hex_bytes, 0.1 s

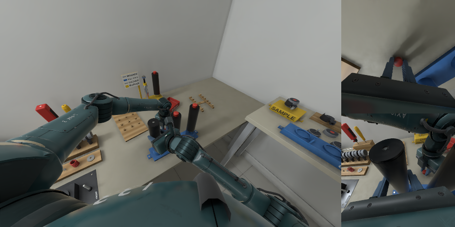R -70 431 314, -58 50 64, 74 0 67, 49. L -35 584 464, -1 100 0, 87 1 -49, 23. Base. Head 15 43. Camera 599, 0 69 73, 100 0 0

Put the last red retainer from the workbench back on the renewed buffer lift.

800800800800800800A587FF800773800800800FFB800800800800800
